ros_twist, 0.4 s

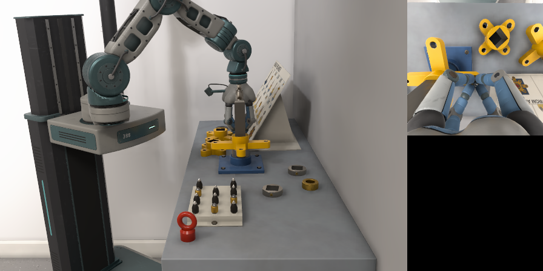R 395 280 96, 1 1 -100, 20 98 1, 10, tips 0 -14 156, 14 0 156, 0 15 157, -15 0 156. Base. Camera 1112 -841 482, -59 76 -29, 80 60 -4

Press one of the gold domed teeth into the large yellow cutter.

twist: {linear: {x: 0.000, y: 0.000, z: 0.029}, angular: {x: 0.00, y: 0.00, z: 0.00}}
gripper: {position: 0.007}
thumb: {thumb_x: 0.000, thumb_y: -0.059, thumb_z: 0.037}
index: {index_x: 0.090, index_y: 0.000, index_z: 0.062}
middle: {middle_x: 0.000, middle_y: 0.093, middle_z: 0.067}
ring: {ring_x: -0.088, ring_y: 0.000, ring_z: 0.064}
cmd_vel: {linear: {x: 0.000, y: 0.000}, angular: {z: 0.000}}
